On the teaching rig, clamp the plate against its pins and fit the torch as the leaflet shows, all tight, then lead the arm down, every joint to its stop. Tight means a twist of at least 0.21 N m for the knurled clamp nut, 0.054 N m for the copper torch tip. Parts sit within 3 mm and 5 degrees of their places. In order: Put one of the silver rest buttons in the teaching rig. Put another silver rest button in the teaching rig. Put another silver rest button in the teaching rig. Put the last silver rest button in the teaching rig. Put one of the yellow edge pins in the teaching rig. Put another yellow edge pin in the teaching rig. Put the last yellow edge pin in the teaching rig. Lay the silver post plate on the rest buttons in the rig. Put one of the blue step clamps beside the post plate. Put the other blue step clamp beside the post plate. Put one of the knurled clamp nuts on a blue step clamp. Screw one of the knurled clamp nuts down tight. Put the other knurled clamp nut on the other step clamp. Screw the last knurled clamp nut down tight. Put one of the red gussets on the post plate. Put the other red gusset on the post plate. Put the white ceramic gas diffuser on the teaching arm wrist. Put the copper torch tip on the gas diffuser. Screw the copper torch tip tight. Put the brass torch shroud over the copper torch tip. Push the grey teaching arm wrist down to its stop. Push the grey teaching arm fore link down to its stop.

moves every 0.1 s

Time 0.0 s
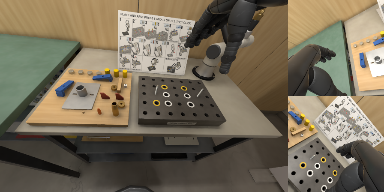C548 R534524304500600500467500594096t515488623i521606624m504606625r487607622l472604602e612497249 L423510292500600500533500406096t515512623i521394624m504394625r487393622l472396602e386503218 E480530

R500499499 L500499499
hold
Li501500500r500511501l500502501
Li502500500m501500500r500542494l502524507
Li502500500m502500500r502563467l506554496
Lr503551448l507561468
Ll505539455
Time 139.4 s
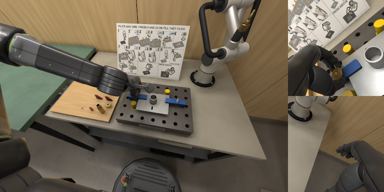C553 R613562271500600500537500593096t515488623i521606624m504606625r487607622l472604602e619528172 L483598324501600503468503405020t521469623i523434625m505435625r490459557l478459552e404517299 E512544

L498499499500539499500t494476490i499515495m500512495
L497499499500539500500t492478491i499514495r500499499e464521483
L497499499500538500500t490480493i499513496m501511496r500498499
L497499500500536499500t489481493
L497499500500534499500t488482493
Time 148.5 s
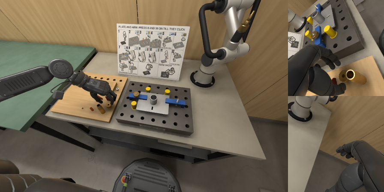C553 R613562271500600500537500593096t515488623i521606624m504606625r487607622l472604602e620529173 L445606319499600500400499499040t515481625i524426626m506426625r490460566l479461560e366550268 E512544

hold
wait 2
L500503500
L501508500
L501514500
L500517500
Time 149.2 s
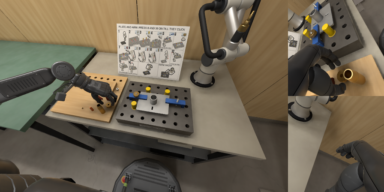C553 R613562271500600500537500593096t515488623i521606624m504606625r487607622l472604602e620529173 L445608319499600500400499499040t515481625i524426626m506426625r490460566l479461560e367550269 E512544

L500514500
L500509500
hold
hold
hold
Lt500496500i500505500m500503500
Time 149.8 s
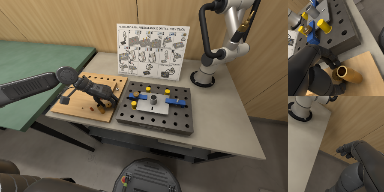C553 R613562271500600500537500593096t515488623i521606624m504606625r487607622l472604602e620529173 L445613319499600500400499499040t515481625i524426626m506426625r490460566l479461560e367551269 E512544

Lt500494500i500507500m500505500
Li500507500m500505500
Lt500495500i500507500m500505500
Lt500495500i500507500m500505500
Lt500495500m500505500
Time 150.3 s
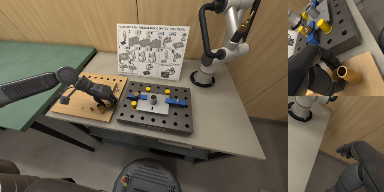C553 R613562271500600500537500593096t515488623i521606624m504606625r487607622l472604602e620529173 L445613319499600500400499499025t515474625i524435626m506433625r490460566l479461560e367551269 E512544

Lt500500499i499501499m500505500
Lt501495498i499506498m500502499
Lt502486496i498509497m500505497r500499498l500500498
Lt502480495i499511497m500506497r500500497
L500499500r500500497l501500497
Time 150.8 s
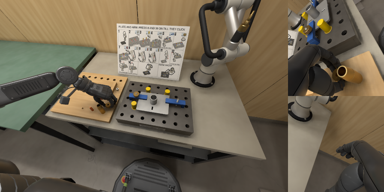C553 R613562271500600500537500593096t515488623i521606624m504606625r487607622l472604602e620529173 L445613319499600500400499499022t515473624i524437626m506436625r490460564l479461558e367551269 E512544

L500495500t502483495r500500497
L500489500t502483496r500500497l501499497
L500478500r500500497
L501467500e499490499
L504454500500498500500t502482495i497511497r500499497l500500498
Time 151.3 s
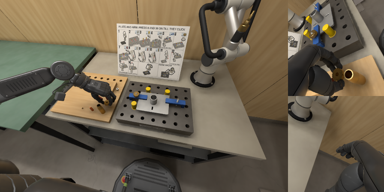C553 R613562271500600500537500593096t515488623i521606624m504606625r487607622l472604602e620529173 L445606319500600500400500499021t514473625i525437626m506435625r490460560l479460555e366549268 E512544

L511447500500494500500t502480494i497512497m499508497l500500498
L528456498500484500500t503478493i497513496m499509496r500499497l500500498
L546470498500474500500t503477492l500499498
L555485497500469500500r500499498
L555494497500469500500t503477493
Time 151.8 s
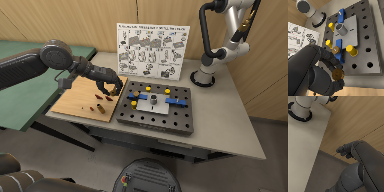C553 R613562271500600500537500593096t515488623i521606624m504606625r487607622l472604602e620529173 L461587318499600500405499468021t514472624i524437626m505436625r490459557l479459552e370544276 E512544

L553499497500470500500e530484541
L552500498500470500500t503478493i497514495r499498499l500499499e541484547
L553500498501469499500
L557499497501466499500
L561499497501464499500
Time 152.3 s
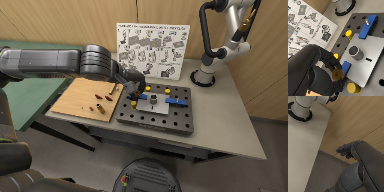C553 R613562271500600500537500593096t515488623i521606624m504606625r487607622l472604602e620529172 L488587316499600500435499424021t514472624i524437626m505436625r490457555l478458550e394535299 E512544

L563499497501463499500
L565500496500462499500e606483531
L564500496500462500500
L562500496501463500500
L553504496501469500500
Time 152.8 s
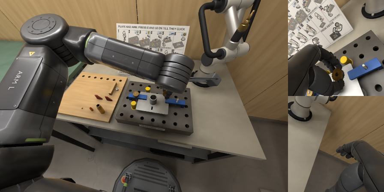C553 R613562271500600500537500593096t515488623i521606624m504606625r487607622l472604602e619529173 L521587315499600500495500400021t514472624i524437626m505436625r490457555l478458550e444530313 E512544

L540507497501476500500
L522510498500486499500
L508510499500494499500e516504497
L500507500
hold
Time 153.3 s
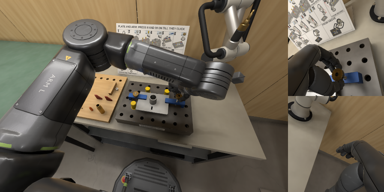C553 R613562271500600500537500593096t515488623i521606624m504606625r487607622l472604602e619529173 L532592314499600500519500402021t514472624i524437626m505436625r490457555l478458550e461532311 E512544

hold
L499499499
hold
L498500499501500498500
L498501499501500496500
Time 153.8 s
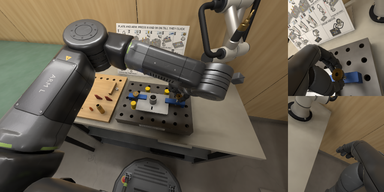C553 R613562271500600500537500593096t515488623i521606624m504606625r487607622l472604602e619529173 L532592314500600500518500402021t514472624i524437626m505436625r490457555l478458550e461532311 E512544

L497502499501500495500
L498502499
L498503500
L499505500
L499506500
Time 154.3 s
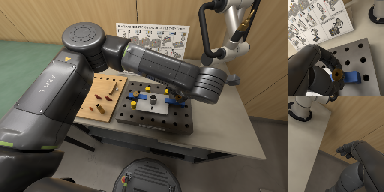C553 R613562271500600500537500593096t515488623i521606624m504606625r487607622l472604602e619529173 L532594314505600501518500402021t514472624i524437626m505436625r490457555l478458550e459534312 E512544

L499506499
L499505499
L499504499
L499502500500507500500
L499500499500521500500
